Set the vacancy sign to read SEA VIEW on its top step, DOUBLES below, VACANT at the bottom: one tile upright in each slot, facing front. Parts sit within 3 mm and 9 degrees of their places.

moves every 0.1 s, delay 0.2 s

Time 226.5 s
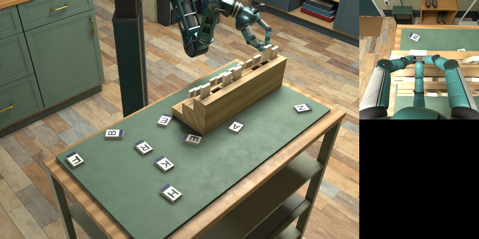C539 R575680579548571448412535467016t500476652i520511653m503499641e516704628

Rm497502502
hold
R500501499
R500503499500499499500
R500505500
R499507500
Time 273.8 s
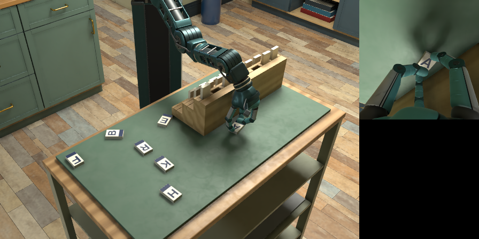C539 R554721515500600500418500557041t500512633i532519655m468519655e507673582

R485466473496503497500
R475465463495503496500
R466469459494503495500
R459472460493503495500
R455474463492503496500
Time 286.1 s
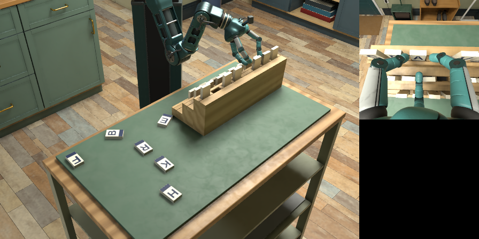C539 R565686570550570449414536465050t500466653i529517652m472516652e497708618

R484487511500500499500t500489500i509505500m490506500
R469485503501502498500t500487500i511506500m488507500
R457488488503504498500
R449495474505506499500
R447500465506507500500
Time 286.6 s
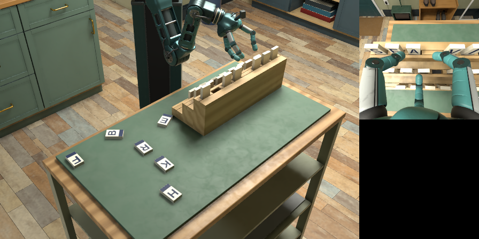C539 R554681570550570449414539468074t500454653i539522652m461523653e493708615

R448504461507508500500
R449506459508509500500
R449508459508510498500
R449509459509511497500
R449511460510511496500
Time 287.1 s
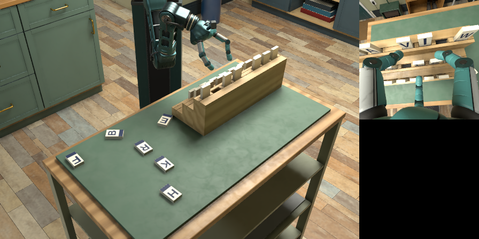C539 R527683550544576452411543486077t500453653i540523652m459524652e479706605

R449514461511511496500
R449520463513512496500
R451525466515512497500
R454533471517511498500
R459541477519508499500
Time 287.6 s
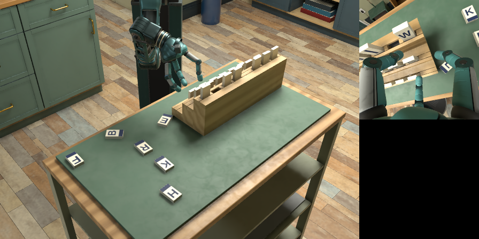C539 R500692531541583462414549514077t500453653i540523652m459524652e465703599

R472548488519503500500
R486549498516499501500
R496543503509498501500
R500532503503499501500
R501518501
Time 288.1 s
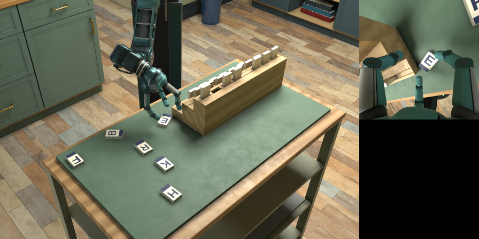C539 R488717526540590485415543532078t500453653i540523652m459524652e461701598

hold
hold
hold
Ri490494501m510494501
hold
Ri490494500m510494500
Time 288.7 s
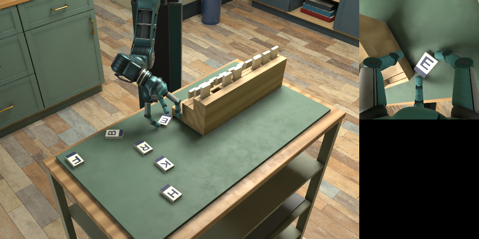C539 R488720526539591485415542532077t500453653i540523652m459524652e461703599

Ri489494499m512493499
Ri488493498
R500501500i490494499
Ri492496499m507497499
Ri492496499m507497499
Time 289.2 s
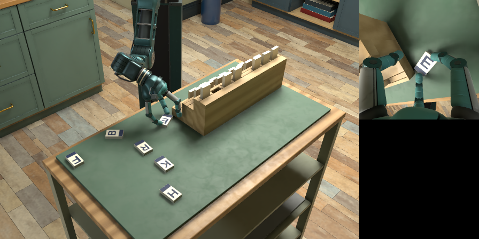C539 R488719526539591484415542532065t500453653i533519654m468519654e461702599

R500503500501500500500m507497499
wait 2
R500493500
R499483500
R495469497497499500500
R487464498495498500500
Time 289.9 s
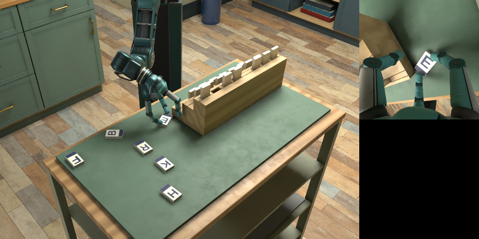C539 R488716526539591485415542532065t500453653i532518654m467519655e461701598

R476473512496498500500
R468491526
R473514529503501500500
R485529521505502499500
R495533511
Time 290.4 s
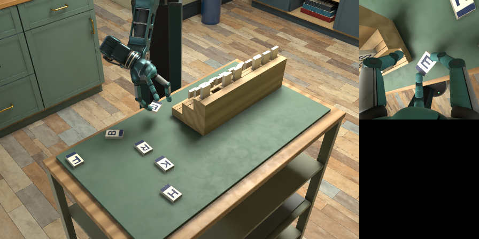C539 R476708533539590482415543529065t500453653i532518655m467519655e455702600

R499527503502500500500
R500515500
R500505500
hold
hold
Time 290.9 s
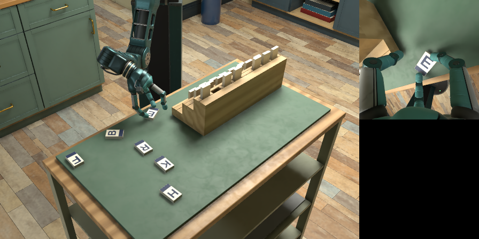C539 R475719536540591485415542531065t500453653i532518655m467519655e456705605

Ri509505500m493504500
Ri512507500m487507500
Ri513508500m487508500
Ri508505499m493504499
Ri501501498m500500498
hold
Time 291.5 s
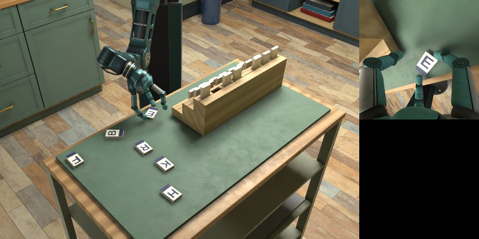C539 R475719536540591485415542531081t500453653i543525655m456525655e456705605

Ri498499499m502499499
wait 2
R500490500t500506500i495497500m505497500
R500479499501501501500t500512500i490494500m510494500
R500471494506501502500t500513500i489494500m511494500
R499472490513502503500t500506500i491495500m506497500
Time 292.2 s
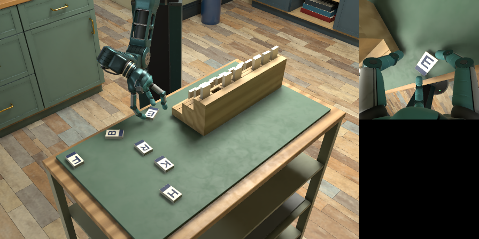C539 R475716536540591485415542532075t500455653i540523653m460523653e455704603

R498480488522504503500t500504499m505497499
R497491488528507503500t500504499i496498499m505497499
R497497490530509504500t500508498i493496497m509495497
R498500492530509505500t500501500i499500500m501499500
R498501495529509506500t500498501
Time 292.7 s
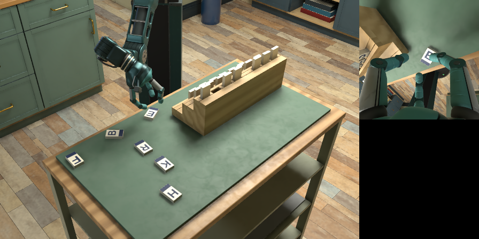C539 R474706532535593514416524550050t500467652i529517652m471517652e454689585

R497502496528509507500t500496501
R497504499526508509500
R497507501524507510500
R498517505519505510500
R498527507514504508500
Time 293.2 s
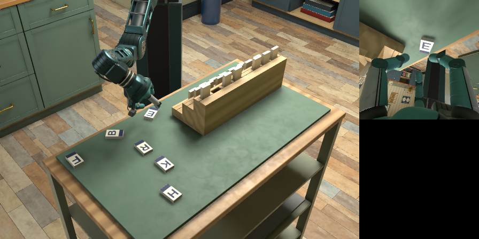C539 R472707531529579554425483564050t500466653i529517653m471517652e455673573

R499530506508502505500
R499526502
R499515500
R500506500
hold
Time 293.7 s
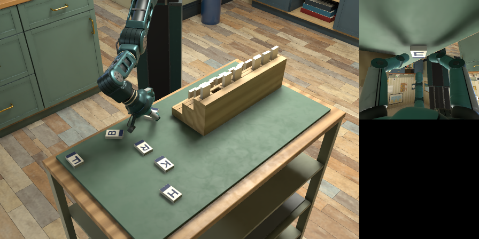C539 R471719534524570567431464563050t500466653i529517653m471517652e457669571

R500500500
Rt500503500i497498500m502499500
R500499499t500509500i492496500m507496500
R501499498499499500500t500512500i489494500m510494500
Rt500512500i489494500m510494500
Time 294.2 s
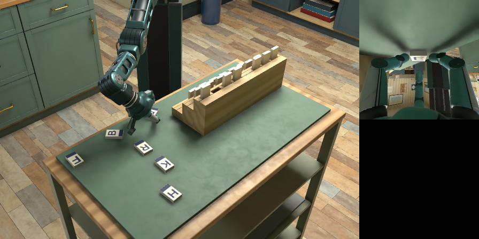C539 R471720534524571566431465563048t500468653i528516653m472516652e457670571

Rt500502499i498499499m502499499
Rt500510496i486492493m512493494
Rt500519490i475485484m522487486
Rt500522489i472484482m524486485
Rt500521490i473484484m514492492
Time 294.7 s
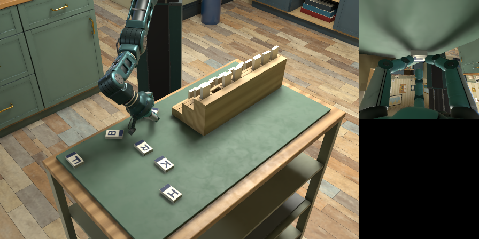C539 R471719533524571566430465563023t500477652i521512653m489506647e457669571

R500499500t500515494i480489490m496502504
R500490500t500512495i484491492m489507509
R501478499499500499500m490506507
R506468495495499496500
R512464492489497493500m499501500
